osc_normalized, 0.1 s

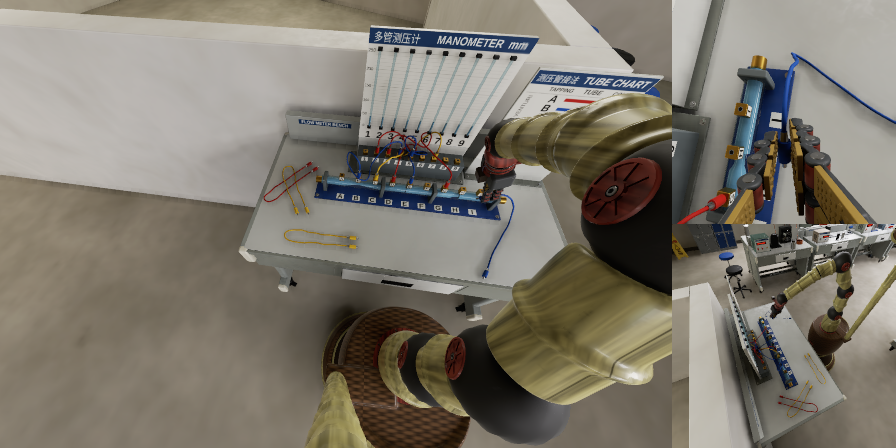R 528 -250 175, 18 -40 -90, -98 -15 -13, 12. Base. Camera 41 197 755, 49 5 -87, 10 -100 0

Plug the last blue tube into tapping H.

[0.041, 0.017, 0.080, -0.156, -0.026, 0.097, 1.00, 0.000, 0.000, 0.000]
